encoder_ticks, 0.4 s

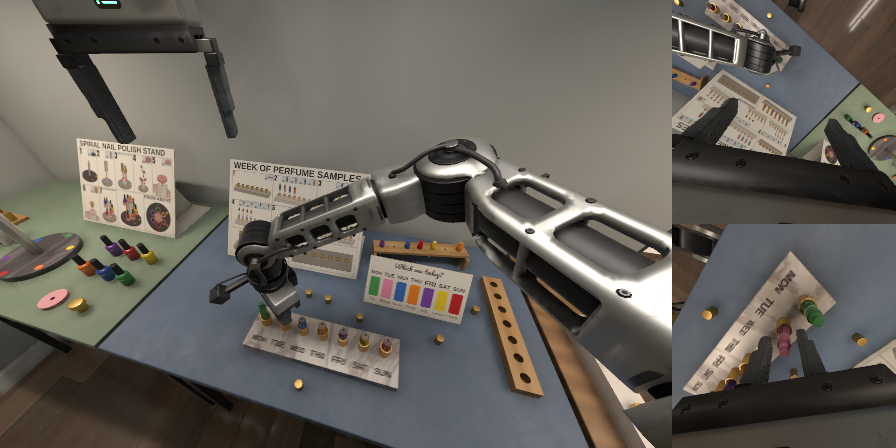R joints 90 -1 -113 85 -88 67 -36, 388 65 89, 0 0 -100, 85 53 0, 32. L joints 128 29 -96 83 -59 106 -123, 431 130 462, 0 0 -100, 0 100 0, 110. Torso joints 445. Base. Camera 124 -13 548, 76 -12 -64, -16 -99 0
3068,2034,761,3013,1043,2811,1633,32,3499,2378,954,2990,1382,3254,643,110,445,0,0,2048

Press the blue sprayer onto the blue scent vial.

3119,2073,796,3055,1078,2848,1622,32,3499,2378,954,2990,1382,3253,643,110,445,0,0,2048
